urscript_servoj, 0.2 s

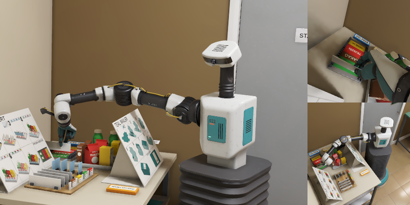R joints -22 102 47 -104 87 -59, 234 -787 943, 3 -18 -98, -91 -42 5, 0, tips 15 40 124, 24 53 125, 6 54 125, -10 43 56, -22 42 51. Torso joints 286. Base. Camera 1624 794 1470, -80 -59 -14, -60 80 5
servoj([-0.3824, 1.7734, 0.8221, -1.8110, 1.5214, -1.0287])
rq_move(255)
set_thumb([0.015, 0.040, 0.124])
set_index([0.024, 0.053, 0.125])
set_middle([0.006, 0.054, 0.125])
set_ring([-0.010, 0.043, 0.056])
set_little([-0.022, 0.042, 0.051])
set_torso([0.286])
set_base([0.000, 0.000, 0.0000])

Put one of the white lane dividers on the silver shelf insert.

servoj([-0.3984, 1.7760, 0.8203, -1.7983, 1.5122, -1.0252])
set_thumb([0.018, 0.060, 0.116])
set_index([0.021, 0.043, 0.121])
set_middle([0.005, 0.043, 0.119])
set_little([-0.021, 0.041, 0.051])
set_base([0.000, 0.000, 0.0002])
